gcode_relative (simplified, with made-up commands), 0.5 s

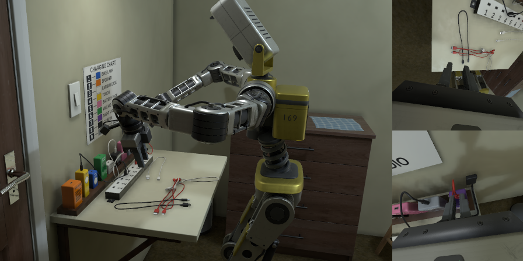R 623 -293 104, 67 -1 -74, 0 -100 1, 11. L 375 315 212, -11 -34 -93, 0 -94 35, 26. Base. Camera -22 1434 672, 19 -94 -29, -98 -21 3

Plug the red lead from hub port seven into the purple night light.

T1 G91 G1 X-2.1 Y-0.3 Z2.4 A0.0 B0.0 C0.0 S20.8
